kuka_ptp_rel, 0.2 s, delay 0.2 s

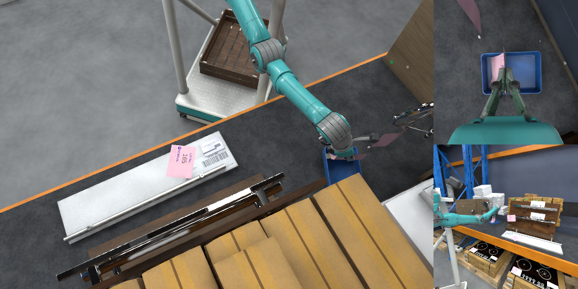R joints -44 68 42 28 -96 121, 849 675 1029, -18 48 -86, 95 33 -1, 0. Camera 1428 412 2060, -41 -16 -90, -34 94 -1

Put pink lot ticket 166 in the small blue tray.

PTP_REL {A1 -0.20, A2 -2.68, A3 1.76, A4 -1.27, A5 2.94, A6 -1.80}
GRIP(15.1)
